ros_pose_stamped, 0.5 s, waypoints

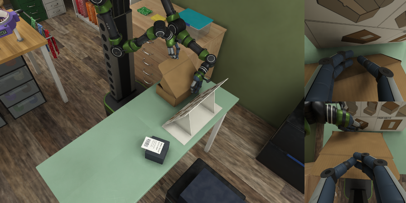R 485 38 275, 43 5 -90, 12 -99 1, 0, tips 0 -5 144, 12 4 146, -12 3 146. L 665 55 69, 11 -43 -90, -7 -90 43, 8, tips 0 13 145, 12 -12 147, -12 -12 147. Base. Camera 1198 -904 1204, -45 46 -77, 70 72 2
right_pose: {position: {x: 0.4854, y: 0.0381, z: 0.2752}, orientation: {x: -0.973, y: -0.059, z: -0.224, w: 0.011}}
right_gripper: {position: 0.0000}
right_thumb: {thumb_x: 0.0000, thumb_y: -0.0055, thumb_z: 0.1440}
right_index: {index_x: 0.0115, index_y: 0.0039, index_z: 0.1461}
right_middle: {middle_x: -0.0115, middle_y: 0.0034, middle_z: 0.1456}
left_pose: {position: {x: 0.6645, y: 0.0551, z: 0.0686}, orientation: {x: 0.973, y: -0.022, z: 0.060, w: 0.220}}
left_gripper: {position: 0.0079}
left_thumb: {thumb_x: 0.0000, thumb_y: 0.0129, thumb_z: 0.1453}
left_index: {index_x: 0.0115, index_y: -0.0123, index_z: 0.1471}
left_middle: {middle_x: -0.0115, middle_y: -0.0120, middle_z: 0.1467}
base: {forward: 0.0000, left: 0.0000, turn_left: 0.000}

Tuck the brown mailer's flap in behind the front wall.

right_pose: {position: {x: 0.4691, y: 0.0390, z: 0.2607}, orientation: {x: -0.973, y: -0.059, z: -0.224, w: 0.011}}
right_thumb: {thumb_x: 0.0000, thumb_y: -0.0042, thumb_z: 0.1443}
right_index: {index_x: 0.0115, index_y: 0.0036, index_z: 0.1461}
right_middle: {middle_x: -0.0115, middle_y: 0.0014, middle_z: 0.1456}
left_pose: {position: {x: 0.6644, y: 0.0550, z: 0.0682}, orientation: {x: 0.974, y: -0.014, z: 0.063, w: 0.218}}
left_gripper: {position: 0.0066}
left_thumb: {thumb_x: 0.0000, thumb_y: 0.0133, thumb_z: 0.1452}
left_index: {index_x: 0.0115, index_y: -0.0121, index_z: 0.1472}
left_middle: {middle_x: -0.0115, middle_y: -0.0113, middle_z: 0.1458}
base: {forward: 0.0000, left: -0.0005, turn_left: 0.000}
